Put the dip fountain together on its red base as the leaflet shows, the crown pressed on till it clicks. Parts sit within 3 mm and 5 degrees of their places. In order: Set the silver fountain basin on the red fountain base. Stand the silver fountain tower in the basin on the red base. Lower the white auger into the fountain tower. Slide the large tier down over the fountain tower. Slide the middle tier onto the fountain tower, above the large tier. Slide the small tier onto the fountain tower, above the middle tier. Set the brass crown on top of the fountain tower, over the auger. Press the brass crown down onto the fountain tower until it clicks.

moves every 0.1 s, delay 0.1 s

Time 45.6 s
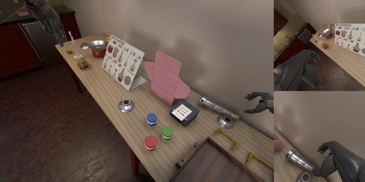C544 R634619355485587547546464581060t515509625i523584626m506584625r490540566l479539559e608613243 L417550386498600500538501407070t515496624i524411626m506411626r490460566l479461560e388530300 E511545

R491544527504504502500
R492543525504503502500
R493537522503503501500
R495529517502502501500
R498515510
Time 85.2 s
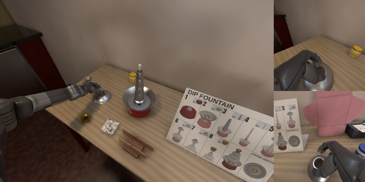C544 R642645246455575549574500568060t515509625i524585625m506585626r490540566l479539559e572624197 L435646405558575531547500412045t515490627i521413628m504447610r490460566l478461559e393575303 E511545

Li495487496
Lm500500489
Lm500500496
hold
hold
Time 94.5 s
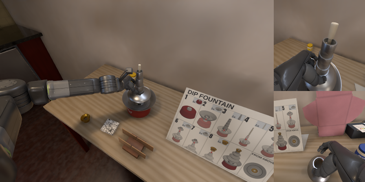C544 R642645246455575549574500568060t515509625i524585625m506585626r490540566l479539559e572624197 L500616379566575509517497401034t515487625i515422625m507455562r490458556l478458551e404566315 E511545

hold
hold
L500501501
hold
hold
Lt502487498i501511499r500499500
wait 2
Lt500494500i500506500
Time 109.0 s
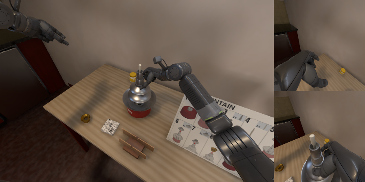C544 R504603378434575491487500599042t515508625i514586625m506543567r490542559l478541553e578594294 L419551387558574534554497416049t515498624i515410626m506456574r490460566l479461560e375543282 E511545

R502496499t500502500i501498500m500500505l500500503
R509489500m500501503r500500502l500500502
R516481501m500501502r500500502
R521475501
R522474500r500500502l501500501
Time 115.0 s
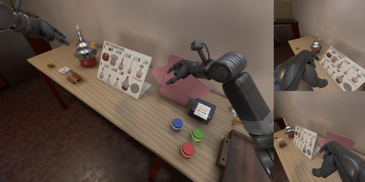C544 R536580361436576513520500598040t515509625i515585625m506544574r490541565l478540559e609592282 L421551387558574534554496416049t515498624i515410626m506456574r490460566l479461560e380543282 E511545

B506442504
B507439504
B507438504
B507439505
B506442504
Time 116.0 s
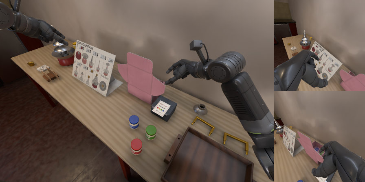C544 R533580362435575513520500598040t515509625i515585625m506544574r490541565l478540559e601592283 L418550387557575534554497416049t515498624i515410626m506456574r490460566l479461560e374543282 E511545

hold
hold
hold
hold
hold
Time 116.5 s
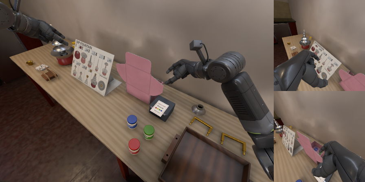C544 R534580362436576513520500598040t515509625i515585625m506544574r490541565l478540559e603591283 L419551387558574534554496416049t515498624i515410626m506456574r490460566l479461560e375543282 E511545

hold
hold
hold
R502500499 L500499499
R512508502500503500500
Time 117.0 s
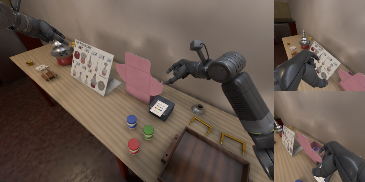C544 R534580362435575513520500598040t515509625i515585625m506544574r490541565l478540559e602592283 L419551387558574534554497416049t515498624i515410626m506456574r490460566l479461560e374543282 E511545

R525518505500506500500
R536526508500508500500
R542530510500510500500
R544532510500512500500 L501498498
R544532510501512500500
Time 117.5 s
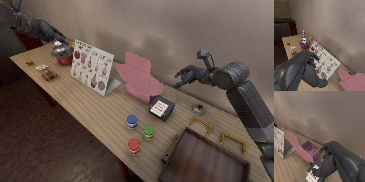C544 R549592367438575521532501595040t515509625i515585625m506544574r490541565l478540559e608597273 L419551387558574534554497416049t515498624i515410626m506456574r490460566l479461560e374543282 E511545

R544533510501512500500
R544534510500512500500
R544534510500512500500
R544535510500512500500
R543534510501511500500
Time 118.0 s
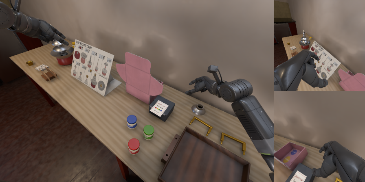C544 R572610374444575534552500586040t515509625i515585625m506544574r490541565l478540559e610602264 L419551387558574534554497416049t515498624i515410626m506456574r490460566l479461560e375543282 E511545

R542535510501511500500
R541537509500512500500
R539538509500512500500e496506497
R537541508500512500500
R532542506500511499500
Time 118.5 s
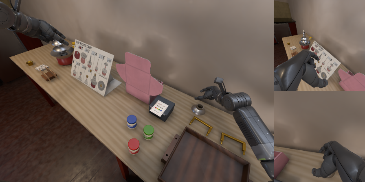C544 R591627379450575544566500575040t515509625i515585625m506544574r490541565l478540559e609604262 L419551387558574534554497416049t515498624i515410626m506456574r490460566l479461560e374543282 E511545

R521539504500509499500r500499501
R510533501
R503520500501502500500
hold
hold
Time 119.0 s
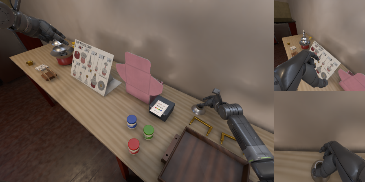C544 R601646382456575549575500566040t515509625i515585625m506544574r490540566l478540559e603608263 L419551387558574534554497416049t515498624i515410626m506456574r490460566l479461560e374543282 E511545

hold
hold
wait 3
R499498491
R498498484
R499499486
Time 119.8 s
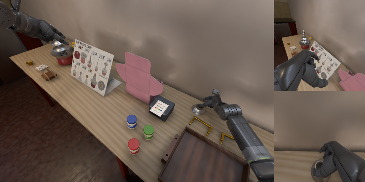C544 R601646380457575550575500566040t515509625i515585625m506544574r490540566l478540559e604609259 L419551387558574534554497416049t515498624i515410626m507456574r490460566l479461560e375543282 E511545

hold
hold
hold
hold
hold
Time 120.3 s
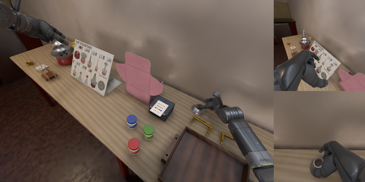C544 R600646378457575550575500566040t515509625i515585625m506544574r490540566l478540559e605610259 L419551387558574534554497416049t515498624i515410626m506456574r490460566l479461560e374543282 E511545

hold
hold
R501500499
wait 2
R500499499
R500500499t500502500i500497500
R500504498499500500500t500501500
R501509498t500506500i500493500m500500498r500501498l501500499
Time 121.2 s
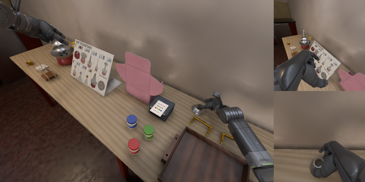C544 R600646378457575550575500566039t515509625i515583625m506544574r490540566l478540559e604610259 L419551387558574534554497416049t515498624i515410626m506456574r490460566l479461560e374543282 E511545

R501512499t500503500i500498500m500499500r500501500l501499500
R501512499t500504500i500496500m500499500r500500499
R501507499t500500499i500502500m500500501r500500501
Rt500499500
Rt500499500
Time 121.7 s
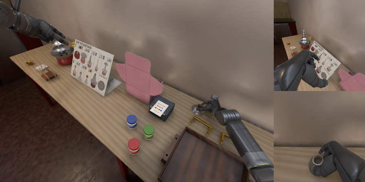C544 R601651378457576549575500566033t515514624i515579625m506543574r490540566l479539559e603611259 L419551387558574534554497416049t515498624i515410626m506456574r490460566l479461560e374543282 E511545

hold
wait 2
R501501499501500501500t500503500i500497500
R501502499t500509500i500492500
R501502499t500512500i500488500
Rt500503500i500497500r500500499
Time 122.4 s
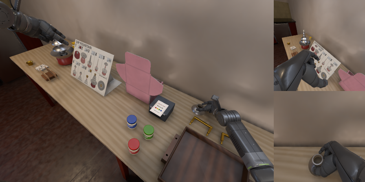C544 R601652378456575550575500566027t515517624i515576625m506544574r490540566l479539559e603611259 L419551387558574534554497416049t515498624i515410626m506456574r490460566l479461560e374543282 E511545

Rt501506499i501494499m500500498r500500498l500501498
Rt501510498i501490498m500500497r500500497l500500497
Rm500500497r500500497l501500497
Rt501511498i501489498m500500497r500500497l501500497
Rm500500497r500500497
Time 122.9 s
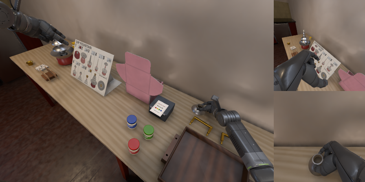C544 R601652378456575549575500566022t515521624i516572625m506544570r491540562l479539555e603611259 L419551387558574534554497416049t515498624i515410626m506456574r490460566l479461560e374543282 E511545

Rm500500497r500500497l500500498
Rm500500497r500500497l500500498
hold
Rt500511498m500500497r499501497l500501498
R501492499
R501479499m500500497
R500463499501497500500e515488498
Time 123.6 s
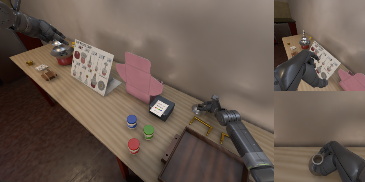C544 R601649378456575550575500566022t515521624i516573625m506544565r490541557l479540552e604610259 L419551387558574534554497416049t515498624i515410626m506456574r490460566l479461560e374543282 E511545

R498453498500492500500t501511498m500501498r500501499l500501499
R496447498500489500500
R493443497500487500500
R488443496500487500500
R485444495500487500500r500501499l500501500
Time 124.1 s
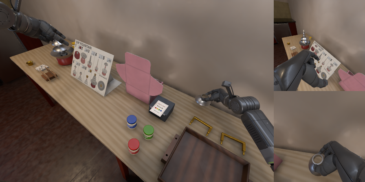C544 R597622377448575541562500578022t515521624i516573625m506545563r490542557l478541551e614600260 L419551387558574534554497416049t515498624i515410626m506456574r490460566l479461560e374543282 E511545

R481445494500487500500
R477447494500487500500
R474448493500487501500
R472449492500486501500e506480514
R470450491500486500500
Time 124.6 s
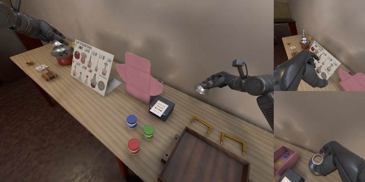C544 R584595373440575528542500591022t515521624i516573625m506545563r490542556l478542551e619590266 L419551387558574534554497416049t515498624i515410626m506456574r490460566l479461560e374543282 E511545

R468453491500487500500
R465453491500487500500
R465455491500487500500
R468459491500488500500
R471465491500490501500
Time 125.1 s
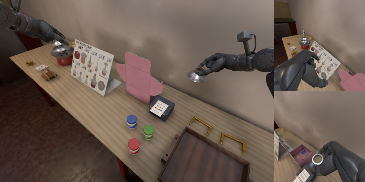C544 R567572368436575513520500598022t515521624i516573625m506545563r490542556l478542551e617581276 L419551387558574534554497416049t515498624i515410626m506456574r490460566l479461560e374543282 E511545

R481476493500493501500
R492488496
R500496498500499500500
hold
R501500499
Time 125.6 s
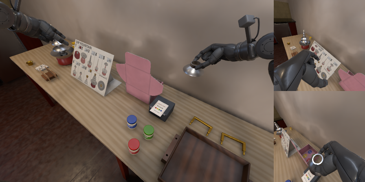C544 R562566366435575509514500599022t515521624i516573625m506545563r490542556l478542551e615578280 L419551387558574534554497416049t515498624i515410626m506456574r490460566l479461560e374543282 E511545

hold
hold
B500502500
B498509499
B496518499
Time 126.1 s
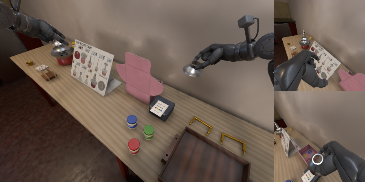C544 R561566366434575509514500599022t515521624i516573625m506545563r490542556l478542551e614578280 L419550387557575534554497416049t515498624i515410626m506456574r490460566l479461560e373543282 E511545

B493528498
Rt502511498r500501500 B492537498
B490544497
B489550497
B488554496
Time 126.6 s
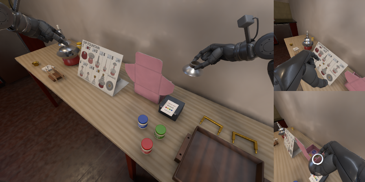C544 R561566366435575509514500599022t515521624i516573625m506545563r490543556l478542551e615578280 L419551387558574534554497416049t515498624i515410626m506456574r490460566l479461560e374543282 E511545

B487557496
B487558496
B487557497
B488555497
B489550497
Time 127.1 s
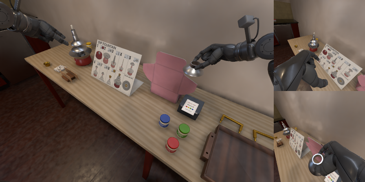C544 R562566366435575509514500599022t516521624i516573625m506545563r490543556l478542551e616578280 L419551387558574534554497416049t515498624i515410626m506456574r490460566l479461560e375543282 E511545

B490545497
B491539497
B493530498
B495522499
B497513499
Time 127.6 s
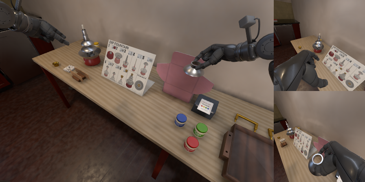C544 R562566366435575509514500599022t516521624i516573625m506545563r490543556l478542551e617578279 L420551387558574534554496416049t515498624i515410626m507456574r490460566l479461560e376543282 E511545

B500505499
B503503500
B506507500
B510513499
B514518498
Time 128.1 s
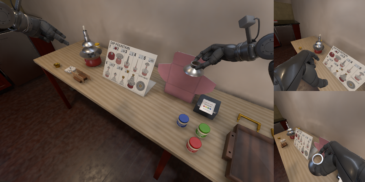C544 R561566367434575509514500599022t516521624i516573625m506545563r490543556l478542551e613578281 L419550387557575534554497416049t515498624i515410626m506456574r490460566l479461560e373543283 E511545

B517524498
B520528498
B524531498
B527535498
B530539497
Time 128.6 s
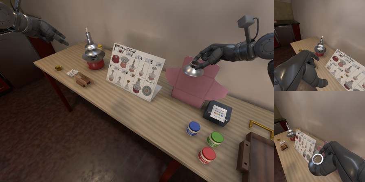C544 R561566367435575509514500599022t516521624i516573625m506545563r490543556l478542551e617578279 L419551387558574534554497416049t515498624i515410626m506456574r490460566l479461560e376543280 E511545

B532541497
B535545497
B537548497
B539552496
B540553496
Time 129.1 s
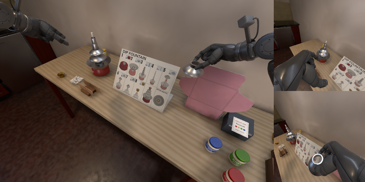C544 R561566367434575509514500599022t516521624i516573625m506545563r490543556l478542551e614578280 L419550387558574534554497416049t515498624i515410626m506456574r490460566l479461560e374543282 E511545

B541554496
B544556496
B544557496
B543557496
B543557496
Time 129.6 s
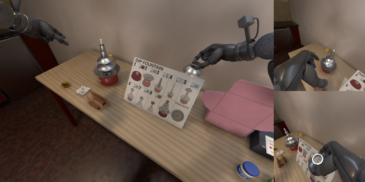C544 R561566366435575509514500599022t516521624i516573625m506545563r490543556l478542551e618578277 L419551387558574534554496416049t515498624i515410626m506456574r490460566l479461560e377543279 E511545

B544558496
B543556496
B542554496
B541553496
B540552496
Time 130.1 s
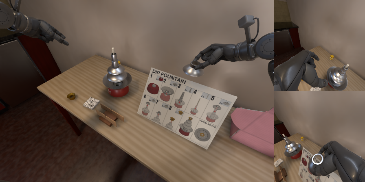C544 R562566366435575509514500599022t516521624i516573625m506545563r490543556l478542551e615578279 L419551387558574534554497416049t515498624i515410626m506456574r490460566l479461560e375543282 E511545

Rt500511498i501489498 B538549497
B536547497
B533544497
B531541497
B528537497
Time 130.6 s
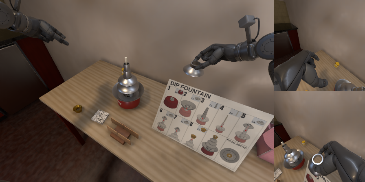C544 R562566366435575509514500599022t515521624i515572625m506545563r490543556l478542551e616578279 L419551386558574534554496416049t515498624i515410626m506456574r490460566l479461560e375543281 E511545

B525533498
B523529498
B519525498
B515520498
B512516499
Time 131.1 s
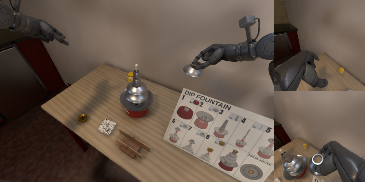C544 R562566366435575509514501599022t515521624i515572625m506545563r490543556l478542551e616578278 L419551386558574534554496416049t515498624i515410626m506456574r490460566l479461560e375543281 E511545

B509511500
B505506500
hold
hold
hold
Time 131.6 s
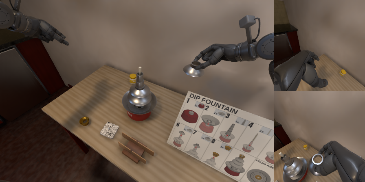C544 R562566366435575509514500599022t515521624i515572625m506545563r490543556l478542551e616578279 L419551386558574534554497416049t515498624i515410626m506456574r490460566l479461560e375543281 E511545

hold
hold
hold
hold
hold
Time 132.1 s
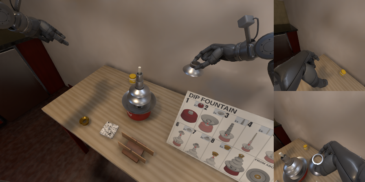C544 R561566366435575509514500599022t515521624i515572625m506545563r490543556l478542551e615578280 L419551387558574534554496416049t515498624i515410626m506456574r490460566l479461560e375543282 E511545

hold
hold
R487495501
R471491504
R456487506
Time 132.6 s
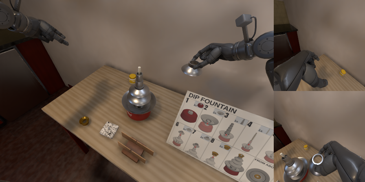C544 R556565367434575509514501599022t515521624i515572625m506545563r490543556l478542551e612577283 L419551387558574534554497416049t515498624i515410626m506456574r490460566l479461560e374543282 E511545

R450485507
R446486506
R446487505500499500500
R446489505
R446491505
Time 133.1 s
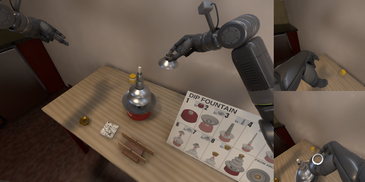C544 R528558370435575508513501599022t515521624i515572625m506545563r490543556l478542551e598573296 L419551387558574534554497416049t515498624i515410626m506456574r490460566l479461560e375543282 E511545

R446496505
R447502505
R459512503
R474521501501500501500
R489530500
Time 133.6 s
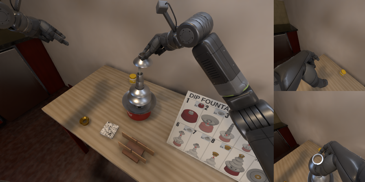C544 R505563372435575508513501599022t515521624i515572625m506545563r490543556l478542551e583574302 L419551387558574534554496416049t515498624i515410626m506456574r490460566l479461560e375543282 E511545

R498534499e503519492
R502534499
R502530498
R500518498
hold
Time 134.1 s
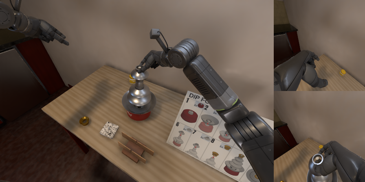C544 R504578372434575508513500599022t515521624i515572625m506545563r490543556l478542551e584583298 L419551387558574534554497416049t515498624i515410626m506456574r490460566l479461560e375543282 E511545

hold
hold
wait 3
R502498498
hold
hold
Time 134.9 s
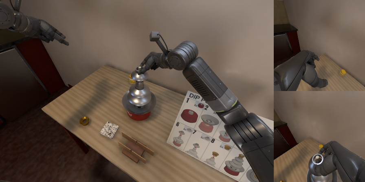C544 R504578372434575508513500599022t515521624i515572625m506545563r490543556l478542551e585583298 L419551387558574534554497416049t515498624i515410626m506456574r490460566l479461560e375543282 E511545

hold
R501502499
R501506500
R502508500
R501508499
R501510498
